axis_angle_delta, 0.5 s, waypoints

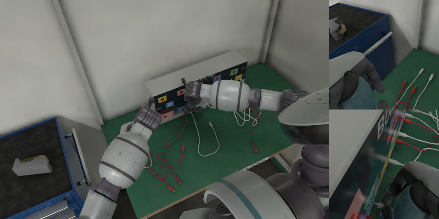R 798 -97 43, 31 38 -87, -3 -91 -41, 0, tips 24 46 133, 27 69 135, 9 56 79. L 636 250 215, 17 -29 -94, -49 -85 18, 7, tips 24 -39 133, 26 -78 136, 9 -54 93. Base. Camera -124 405 1190, 64 -25 -73, -43 -90 -8

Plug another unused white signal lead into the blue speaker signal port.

right position: -0.8 -0.1 -0.1; rotation: 0.04 0.99 -0.10 0.3; gripper: 0.0; thumb: 0.2 0.7 -0.3; index: 0.1 -0.7 -0.4; middle: 0.0 0.0 0.0
left position: 0.1 0.0 -0.1; gripper: 0.7; thumb: 0.0 0.1 0.0; index: 0.0 0.1 0.0; middle: 0.0 0.0 0.0
base: 0.0 0.0 0.0
